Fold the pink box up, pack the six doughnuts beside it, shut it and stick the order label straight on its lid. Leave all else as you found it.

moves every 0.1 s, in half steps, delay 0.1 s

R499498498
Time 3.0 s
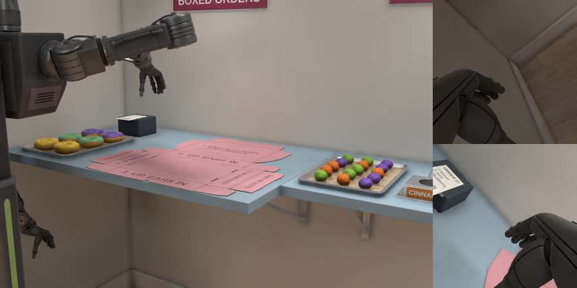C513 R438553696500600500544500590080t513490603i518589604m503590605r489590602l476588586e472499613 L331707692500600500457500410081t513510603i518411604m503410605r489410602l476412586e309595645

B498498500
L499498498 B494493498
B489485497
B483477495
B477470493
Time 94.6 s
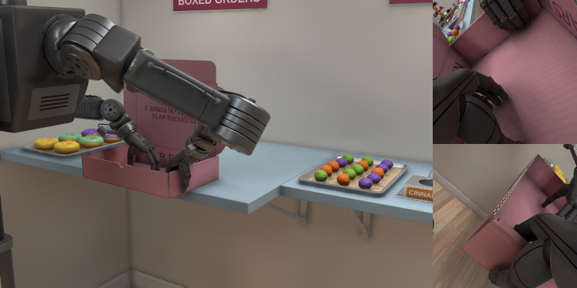C513 R475601559499600500418499558023t513525604i518560606m504561606r490560602l477557592e510543477 L444601602501600501406501534060t513497605i518424605m504424605r490424602l477423591e350546607

R508502494506500511500t503530486i499478493m500486496
R506500495507502512500t503530486i499479493m500487496r500495499l501497500
R505498496509502511500t503529486i499479493m500488496r500495499l501497500
R503496497509502511500t503528486i499480493m500489496r500495499l501497500 Lm499500502
R500496500509500511500t504527485i500482493m501490496r500497500l500496499
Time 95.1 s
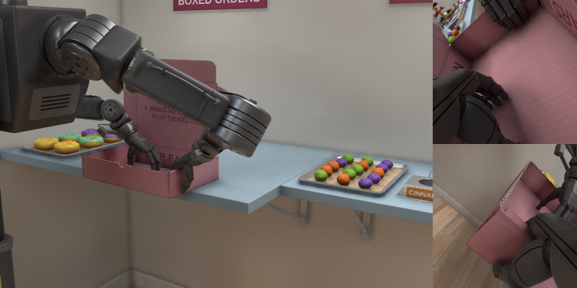C513 R476601558491599506419490558005t513534602i517551604m503552604r490554601l477554592e510543474 L444601602501600501406501534061t513498604i518424605m504424605r490424602l477423591e349546607

R501496502507500512500t504527485i500484493m501492497r500498500l500496499 Lt504493501
R501496502509500514500t504528484r500498500
R502496499509502511500r500498500
Rt504529483r500498500
Ri499486494r500498500
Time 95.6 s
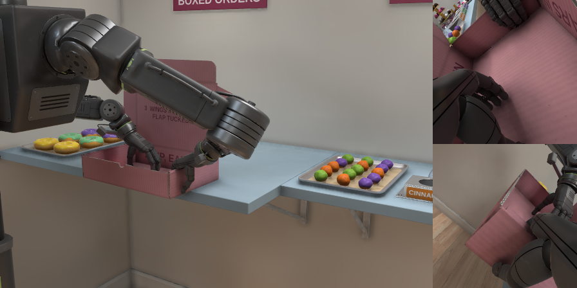C513 R476601558485598510419482556004t513533603i517549604m504549604r490550601l477552591e509544472 L444601602502600500406502534060t513497604i518424605m503424606r490424602l477423591e349547607

Rr500497499l500498500 Lt503494501m499500501
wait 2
R498500501495504494500 L494520499
R495502504487504482500 L494516499m499501500
R494502505482504476500i501485493l500497500
R492504506482504476500 Lm500501500
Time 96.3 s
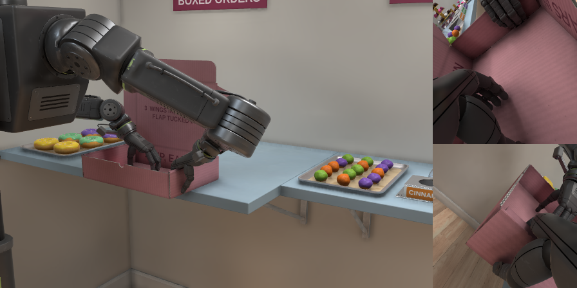C513 R476601558494600504418493557003t513534602i517549604m504550604r489550601l477551591e510543475 L444601602501600500406501534060t512497605i518424605m503424605r490424602l477423591e349546607

R494506505484502477500
R493508504485502479500
R494510502487500482500m500494498l500498500
R496510501490500485500
R496510501494500489500
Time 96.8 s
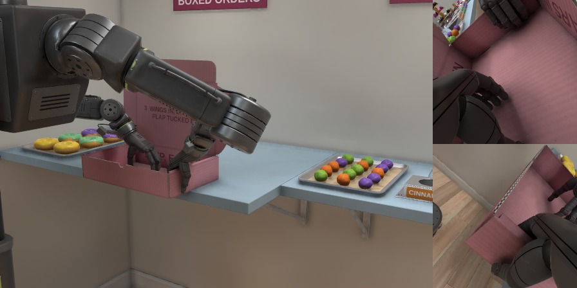C513 R476601559508600494419510558004t514532603i520548604m504549603r490549601l477549591e510543479 L444601602501600500406501534060t512497605i518424605m503424605r490424602l477423591e349546607

Rt503531482i496487494r500498500
hold
hold
Ri500487495r501497499l500499500 Lt504495500m500502500
R500510503t503524488i501490497m500496499
R501508504501500504500t501509497i500497499m500499500r500499500l500499500
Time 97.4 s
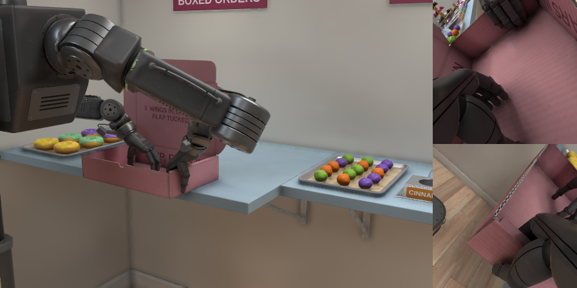C513 R476601558511599493419513558003t513532603i516548603m504548604r490549601l477548591e510543481 L444601602501600501406501534060t512497605i518424605m503424605r490424602l477423591e349546607

R503506503504500507500t499500500i499501500m500501500r499501500l500501500 Lm501502501
R504502505505500509500t499499500i499502500m500502500r499502500l500502500
R505496506505500506500t500499499i500503500m500503500r500503500l500503500
R505478509504500505500t500499499i500503500m500503500r500503500l500504500e508486501 Lt504495501m501503501
R505458509t500497499i500504500m500504500r500504500l500505500
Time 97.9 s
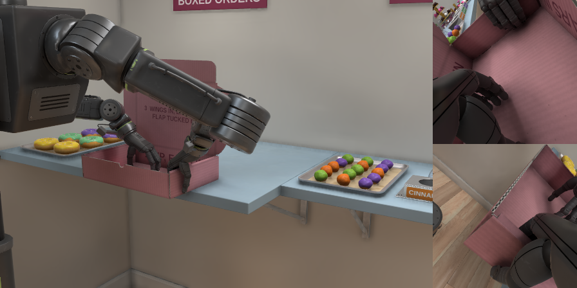C513 R476601559506600495419508558009t513528603i516550603m504551604r489551601l477550591e510542480 L444601602502600500406501534061t513497604i518424605m504424605r490424602l477423591e349547607

R508430509m500502500 Lm500503500
R513412510i500501500 Lt503495501
R523412515501500502500t500497501i500500501m500502501r500502501l500505500
R536426522501500504500t500497501i501501501r500502501
R548456536502500506500t500497501i501503501m500503501r500502501 Lm499502500
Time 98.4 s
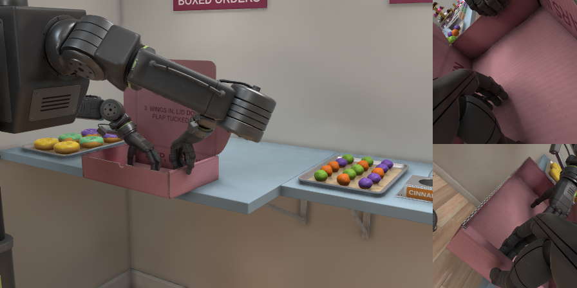C513 R479585562505600497419506558016t513524603i516553604m504554604r489555601l477556591e513536480 L444601602501600500406501534060t513497605i518424605m504425605r490424602l477423591e349547607

R552482547i501502501
R538504539t500499501i501502501r500501500
R518512522 Lt503495500
R505518506
R500520500i500501500 Lm500501501
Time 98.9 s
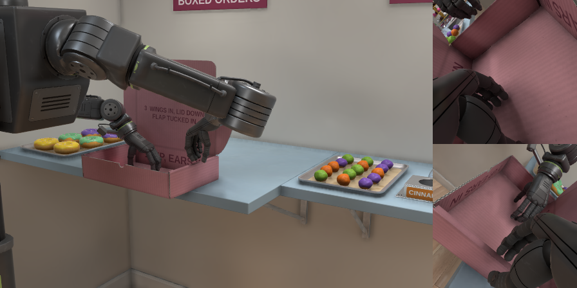C513 R487583569502600497419503558021t512522604i518556605m504556605r489557602l477558591e513537485 L444601602501600500406501534060t513497605i518424605m503425605r490424602l477423591e349547607

R499520498
R499524498
R503528497i500502501m500501501
R505534496i500503502
R506532495499500498500i500504503m499503502 Lt503497500
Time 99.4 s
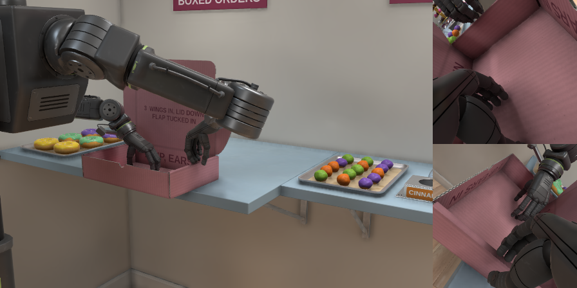C513 R487584569502600499419502558019t512522605i518554603m504555604r489557602l477558591e513537485 L444601602502600500406501534059t512496604i518424605m503424606r490424602l477423591e349547607

R506532495i500505503 L499516498
Ri500507503m499504503 Lt504498501
Rm500505503 Lm501503500
Ri501508503 Lt504499501m501503500
R506528495i501509503m500506503 L498510501
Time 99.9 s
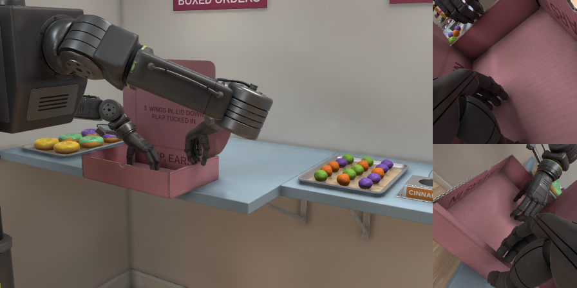C513 R487584569501600500419501558019t512522605i517553604m503554604r489557602l477558591e513538485 L443601602502600500406502534059t512495604i518424605m503424606r490424602l477423591e349547607

R506508495i501510503m500506503 L495476507497500500500
R506488498m500506503 L488436510496498498500t505499500
R499484506500492503500i501510503m499506503 L473400512497488497500t502501500
R490486516506486508500i500506502 L454388507497478497500t498502500m500499500
R483496517508482509500i499496499m500499499 L436394504499466498500t497502500m500498500
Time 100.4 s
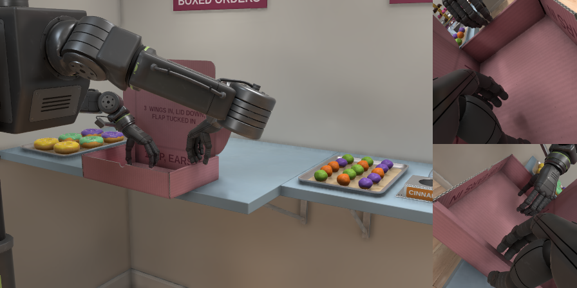C513 R488583570500600499417501556027t512522605i518563607m503561607r489557602l477558591e513538486 L441590604502600499405502531057t516495605i518424605m504426606r490424602l477423591e343541609

R484512516506486508500i499493498m500496498 L426410504499460498500
R491536510504490505500 L422432510499458498500
R497554505 L416452518499458498500
R498546501 L408470527500458500500
R497526497 L399484535498458501500
